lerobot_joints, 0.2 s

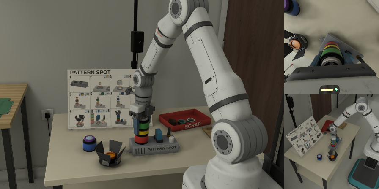R joints 72 34 112 0 34 161, 209 -471 104, 0 0 -100, -81 -59 0, 58. Torso joints 531. Base. Camera 478 619 666, -22 -91 -34, -97 22 4
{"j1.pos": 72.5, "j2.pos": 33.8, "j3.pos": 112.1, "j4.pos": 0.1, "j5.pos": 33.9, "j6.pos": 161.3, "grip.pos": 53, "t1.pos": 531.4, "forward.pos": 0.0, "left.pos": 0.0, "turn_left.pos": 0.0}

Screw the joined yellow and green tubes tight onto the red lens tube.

{"j1.pos": 72.5, "j2.pos": 33.8, "j3.pos": 112.1, "j4.pos": 0.1, "j5.pos": 33.9, "j6.pos": 166.9, "grip.pos": 44, "t1.pos": 531.4, "forward.pos": 0.0, "left.pos": 0.0, "turn_left.pos": 0.0}
